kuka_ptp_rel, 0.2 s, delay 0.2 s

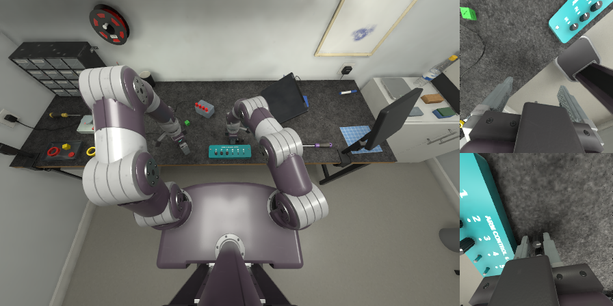R joints -21 67 20 62 0 29 -70, 503 -17 18, 1 0 -100, 100 2 1, 29. L joints 9 10 47 100 0 23 -63, 379 242 183, 1 0 -100, -80 -60 -1, 94. Torso joints 755. Base. Head 0 64. Camera 5 1 859, 44 0 -90, 0 -100 0

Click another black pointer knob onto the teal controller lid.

R: PTP_REL {A1 -0.01, A2 -0.65, A3 0.10, A4 0.48, A5 0.00, A6 0.07, A7 0.01}
R: GRIP(0.0)
